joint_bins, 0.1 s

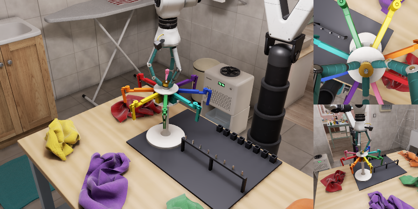R joints 115 38 -122 110 104 -70 164, 555 -162 248, 0 -1 -100, -16 -99 1, 25, tips 0 -19 199, 17 9 199, -16 9 199. Torso joints 488. Base. Camera 1308 514 803, -61 -58 -54, -69 72 0

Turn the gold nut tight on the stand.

127 128 129 128 127 127 117 40 128 128 128 129 129 128 128 128 128 128 128 128 128
